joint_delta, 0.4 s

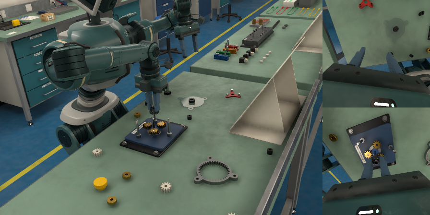R joints 115 36 -105 125 -74 79 -1, 338 -104 126, 1 1 -100, 100 -6 1, 20. L joints 149 96 -116 141 -72 104 29, 271 324 190, 19 -7 -98, -35 -94 0, 61. Torso joints 355. Base. Camera 929 -966 669, -48 74 -46, 85 51 -6

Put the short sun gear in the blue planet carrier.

R484503487514477487510495
